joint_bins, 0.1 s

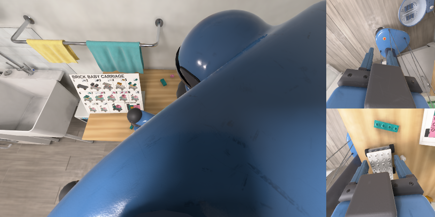R joints -22 -19 126 0 -107 -13, 297 -128 66, 0 0 -100, 57 -82 0, 76. L joints 6 -26 135 0 -109 -6, 265 234 91, 0 0 -100, 0 -100 0, 40. Torso joints 831. Base. Head -53 66. Camera 66 -48 825, 24 -33 -91, -80 -60 0

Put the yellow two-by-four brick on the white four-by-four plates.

134 128 131 128 126 125 222 128 128 128 128 128 128 110 128 128 128 128 128 128
